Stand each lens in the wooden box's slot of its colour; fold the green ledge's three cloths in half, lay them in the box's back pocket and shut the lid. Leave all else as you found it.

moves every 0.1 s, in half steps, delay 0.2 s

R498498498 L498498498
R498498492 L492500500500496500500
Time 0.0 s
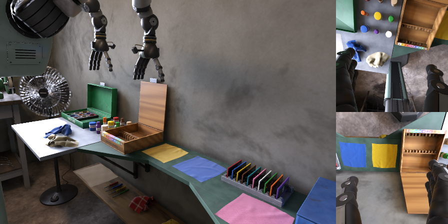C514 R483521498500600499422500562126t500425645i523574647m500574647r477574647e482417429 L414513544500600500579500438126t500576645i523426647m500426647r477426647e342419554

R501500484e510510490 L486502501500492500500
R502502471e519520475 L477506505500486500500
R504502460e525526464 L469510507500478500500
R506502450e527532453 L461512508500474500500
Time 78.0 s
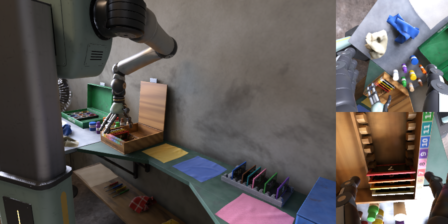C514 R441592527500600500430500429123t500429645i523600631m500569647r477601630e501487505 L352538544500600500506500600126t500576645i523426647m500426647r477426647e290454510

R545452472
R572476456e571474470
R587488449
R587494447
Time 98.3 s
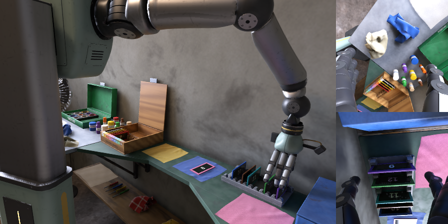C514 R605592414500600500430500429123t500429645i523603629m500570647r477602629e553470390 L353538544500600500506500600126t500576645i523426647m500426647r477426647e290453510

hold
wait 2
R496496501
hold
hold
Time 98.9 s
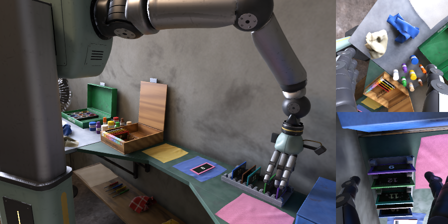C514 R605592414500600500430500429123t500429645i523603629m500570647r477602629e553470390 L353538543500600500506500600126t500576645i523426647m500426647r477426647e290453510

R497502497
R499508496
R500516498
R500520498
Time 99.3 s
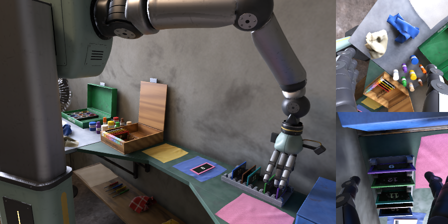C514 R604592414500600500430500429123t500429645i523603629m500570647r477602629e553470390 L353538543500600500506500600126t500576645i523426647m500426647r477426647e290453510

R497522497
R497522497
R498516498
R498508500
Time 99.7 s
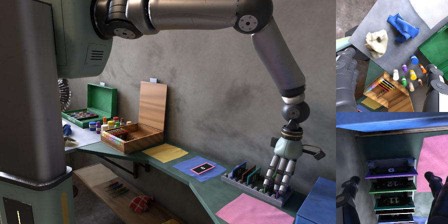C514 R605597414500600500430500429123t500429645i523603629m500570647r477602629e554472393 L353538543500600500506500600126t500576645i523426647m500426647r477426647e290453510

R498504498
hold
hold
hold
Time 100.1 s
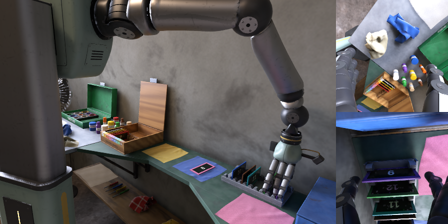C514 R604600414500600500430500429123t500429645i523603629m500570647r477602629e555473395 L353538543500600500506500600126t500576645i523426647m500426647r477426647e290453510

Rt500504500m500497500
Rt500507500m500493500
Rt500510500m500490500
Rt500510500m500490500
Rt500508500m500496500
Rt500499500m500499500
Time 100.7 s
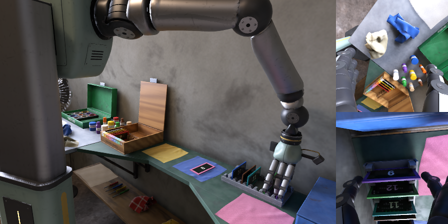C514 R604600414500600500430500429108t500436645i523603629m500561647r477602629e555473395 L353538543500600500506500600126t500576645i523426647m500426647r477426647e290453510

Rt500498501i500499501m500493501r500498502
Rt500502502i500496504m500487502r500494505
Rt500506502i500492506m500485502
Rt500508502i500492506m500489502r500494505
Rt500511501i500494505m500487500r500494505
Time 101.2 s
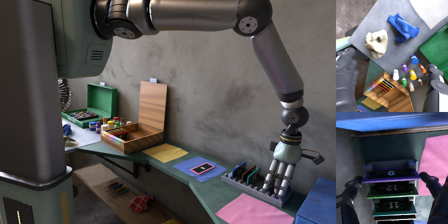C514 R604600414500600500430500429105t500435646i523602630m500558647r477601631e555473395 L353538543500600500506500600126t500576645i523426647m500426647r477426647e290453510

Ri500493504r500493505
Ri500493504r500493505
Ri500493504m500486501r500494504
Ri500493504m500485501r500494504
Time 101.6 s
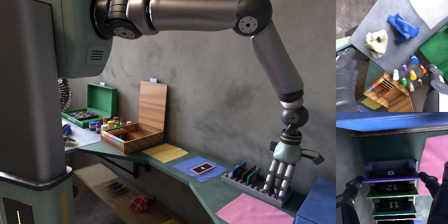C514 R604600414500600500430500429103t500437646i523593637m500558647r477594637e555473395 L353538543500600500506500600126t500576645i523426647m500426647r477426647e290453510

Ri500493504
Ri500493504
Ri500493503
hold
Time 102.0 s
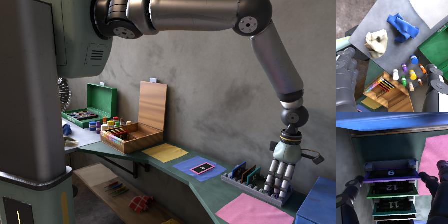C514 R604600414500600500430500429103t500437645i523584642m500558647r477586642e555473395 L353538543500600500506500600126t500576645i523426647m500426647r477426647e290453510

hold
hold
R498494498
R498488498
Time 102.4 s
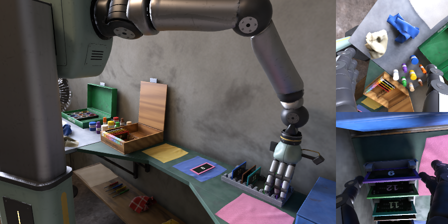C514 R604600414500600500430500429103t500437645i523577645m500558647r477585642e555473395 L353538543500600500506500600126t500576645i523426647m500426647r477426647e290453510

R498484498
R498480498
R498474500
R498470498
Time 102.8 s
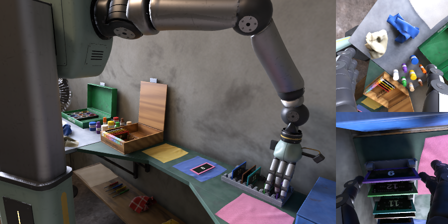C514 R604598414500600500430500429103t500437645i523577645m500558647r477585642e554472394 L353538543500600500506500600126t500576645i523426647m500426647r477426647e290453510

R500466498
R500464498e491498479
R498466500e493500479
R496466499e492494481
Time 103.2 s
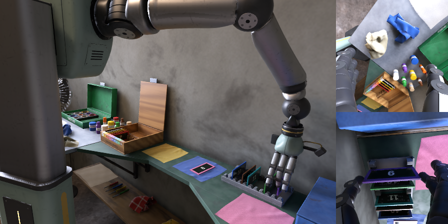C514 R605592414500600500430500429103t500437645i523577645m500558647r477585642e553470390 L353538543500600500506500600126t500576645i523426647m500426647r477426647e290453510

R494458499
R489450506502502502500
R468458523
R447474538500500500500
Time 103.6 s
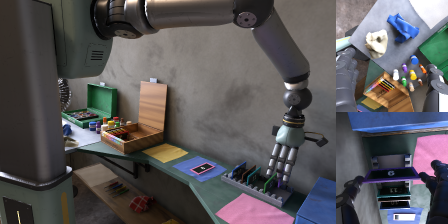C514 R604584414500600500430500429103t500437645i523577645m500558647r477585642e551469385 L353538543500600500506500600126t500576645i523426647m500426647r477426647e290454510

R440488544
R439496548
R437498548
R436498546
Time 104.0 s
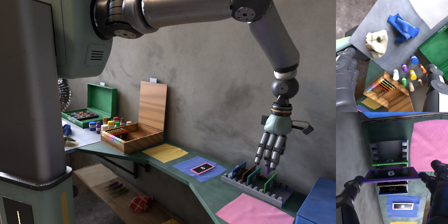C514 R595578422500600500429500429103t500437645i523577645m500558647r477585642e548466380 L353538543500600500506500600126t500576645i523426647m500426647r477426647e290454510

R434498547e500510500
R436498546
R437498548
R437498548
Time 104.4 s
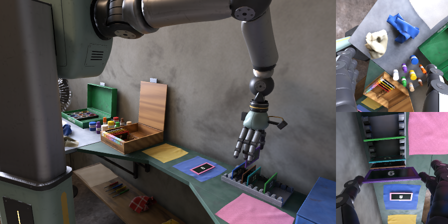C514 R581578432500600500429500429103t500437645i523577645m500558647r477585642e548467380 L353538544500600500506500600126t500576645i523426647m500426647r477426647e290454510

R438500546
R435500549
R435498549
R437498548
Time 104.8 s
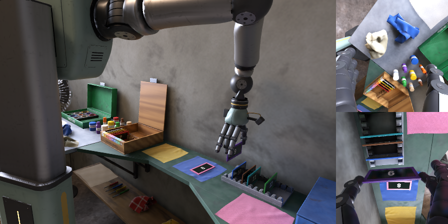C514 R568578443500600500429500429103t500437645i523577645m500558647r477585642e550468383 L353538543500600500506500600126t500576645i523426647m500426647r477426647e290454510

R438498546
R434498547
R436500546
R434500547
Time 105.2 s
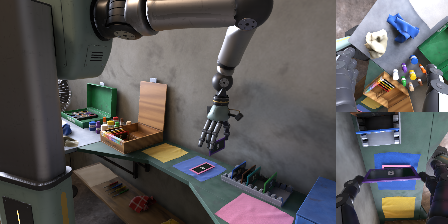C514 R554578454500600500429500429103t500437645i523577645m500558647r477585642e553470391 L353538543500600500506500600126t500576645i523426647m500426647r477426647e290454510

R434498547
R436498544502500502500
R435498542e514512567
R433498543e511510579
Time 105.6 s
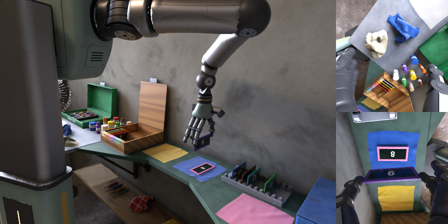C514 R540578465500600500429500430103t500437645i523577645m500558647r477585642e557473402 L353538544500600500506500600126t500576645i523426647m500426647r477426647e290454510

R434498545e507516582
R431500541e505520581
R431500541
R433498541
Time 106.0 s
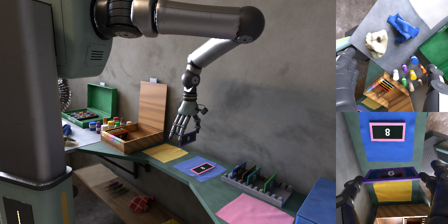C514 R526578475500600501429500429103t500437645i523577645m500558647r477585642e560476417 L353538543500600500506500600126t500576645i523426647m500426647r477426647e290454510

R432500537
R431498539
R431498539e479512594
R429500540e475494602
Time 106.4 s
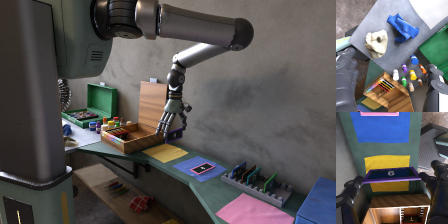C514 R511579484500600500429500429103t500437645i523577645m500558647r477585642e559481436 L353538544500600500506500600126t500576645i523426647m500426647r477426647e290454510

R428500538e469480605
R430498535e462486598
R432498535e458494589
R430498535e451490588
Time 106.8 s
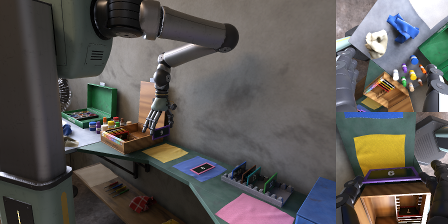C514 R496579493500600500429500429103t500437645i523577645m500558647r477585642e553480457 L353538544500600500506500600126t500576645i523426647m500426647r477426647e290454510

R430498535e448490583
R430500535500500502500e444498573
R430500535e441500568
R431498533e438486566
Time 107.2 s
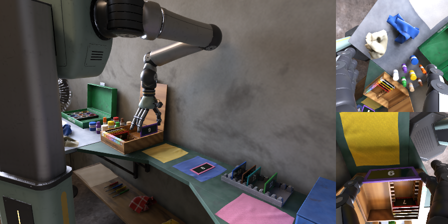C514 R481579501500600500429500430103t500437645i523577645m500558647r477585642e543478477 L352538544500600500506500600126t500576645i523426647m500426647r477426647e290454510

R429498533e434488563
R432500535e436502553
R432506537e433506549
R438512536e439514540
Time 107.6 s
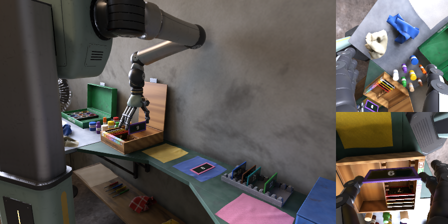C514 R465579509500600500429500430103t500437645i523577645m500558647r477585642e529477491 L352538544500600500506500600126t500576645i523426647m500426647r477426647e290454510

R449516529e447518530
R460518525
R473516518
R484510510
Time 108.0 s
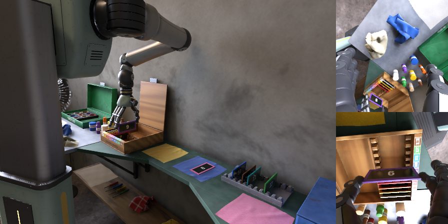C514 R452582518500600500429500429103t500437645i523577645m500558647r477585642e515479500 L352538544500600500506500600126t500576645i523426647m500426647r477426647e290454510

R493506504
hold
hold
hold
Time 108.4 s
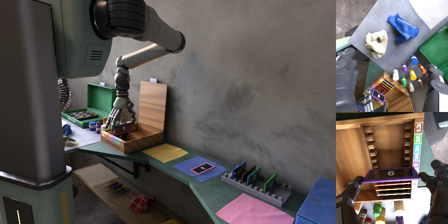C514 R447585521500600500429500429103t500437645i523577645m500558647r477585642e510481503 L352538544500600500506500600126t500576645i523426647m500426647r477426647e290454510

hold
hold
R505498497
hold
hold
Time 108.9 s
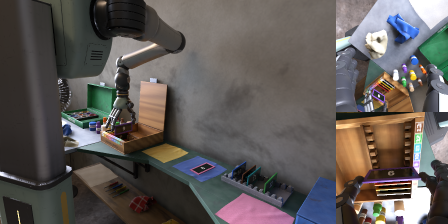C514 R447585521500600501429500429103t500437645i523577645m500558647r477585642e510481503 L352538544500600500506500600126t500576645i523426647m500426647r477426647e290454510

hold
R501500496
R501502496500498500500
R501504496
R501506496
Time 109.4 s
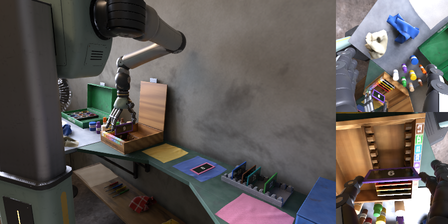C514 R448585521500600501429500429103t500437645i523577645m500558647r477585642e511481502 L352538544500600500506500600126t500576645i523426647m500426647r477426647e290454510

R501508496
R502510498
R502510498
R500510498
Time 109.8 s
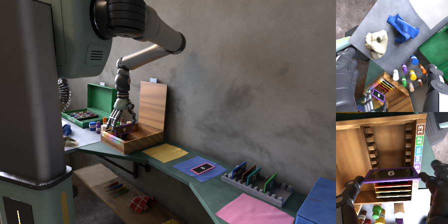C514 R448586520500600501430500429103t500437645i523577645m500558647r477585642e511482502 L352538544500600500506500600126t500576645i523426647m500426647r477426647e290454510

R499510496
R501508496
R502508498
R502510498
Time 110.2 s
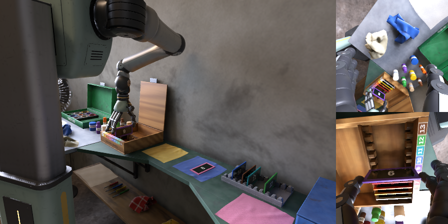C514 R447589520500600500430500429103t500437645i523577645m500558647r477585642e510484502 L352538544500600500506500600126t500576645i523426647m500426647r477426647e290454510

R502510498
R502508498
R502508498
R502510498
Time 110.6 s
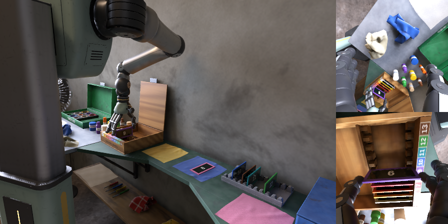C514 R448591520500600501430500429103t500437645i523577645m500558647r477585642e510486502 L352538544500600500506500600126t500576645i523426647m500426647r477426647e290454510

R502510498
R502508498
R502506498
hold
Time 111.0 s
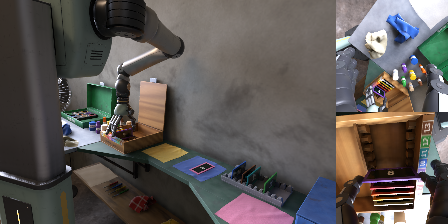C514 R448594520500600500430500429103t500437645i523577645m500558647r477585642e510487502 L352538544500600500506500600126t500576645i523426647m500426647r477426647e290454510

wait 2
Rt500505501m500492501
Rt500501500m500499500
Rt500499500m500501500
hold
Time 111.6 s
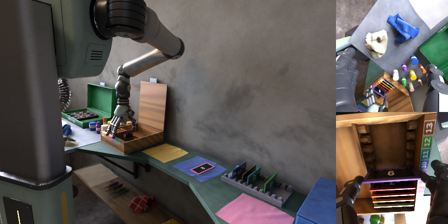C514 R448595520500600501430500429104t500437645i523577645m500558647r477585642e510488502 L352538544500600500506500600126t500576645i523426647m500426647r477426647e290454510

Rt500499500m500501500
Rt500499500
Rt500495501i500502499m500505500r500501499
Rt500492500i500512494m500510500r500509494
